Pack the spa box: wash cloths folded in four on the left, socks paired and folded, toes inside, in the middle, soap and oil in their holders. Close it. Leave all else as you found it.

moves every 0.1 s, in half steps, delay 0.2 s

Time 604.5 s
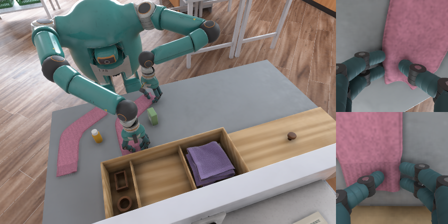C549 R452689362499600499594501533017t500482645i512516646m488517646e390611398 L465689435499600500411499546005t500510641i512489644m488488644e534618462

R494506500t500504500i500495500m500495500 L496500501t500489496i500510497m500510497
R494506500t500504500i500495500m500495500 L496500501i500511496m500511496
R494506500i500495500m500495500 L496498501t500489495
R494506500t500503501i500495500m500495500 L494498503t500487494i500513495m500512495
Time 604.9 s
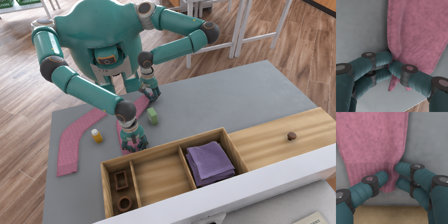C549 R451689362499600499594501533006t500488645i512511646m488511647e388610397 L464689435499600500411499546000t500505640i512492643m488492643e533619461

R494506500t500503501i500495500m500495500 L494500503m500513495
R494506500t500503501i500495500m500495500 L496500501
Rt500504501i500495500m500495500 Lt500486493i500514494m500514494
Rt500504501i500494500m500494500
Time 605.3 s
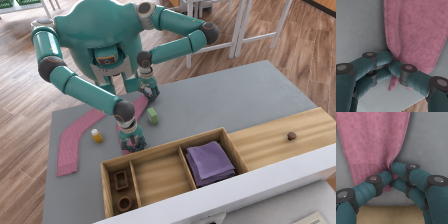C549 R450689361499600499594501533000t500492645i512506647m488506647e387610396 L463689436499600500411499546000t500505641i512493644m488493644e533619460

Rt500504498i500495498m500495498 Lt500485492m500514494
R499508501t500515493i500487494m500486494 Li500515494
Rt500524486i500479489m500479489 Li500515493m500515493
R497504500t500526484i500478488m500477488 L500498500
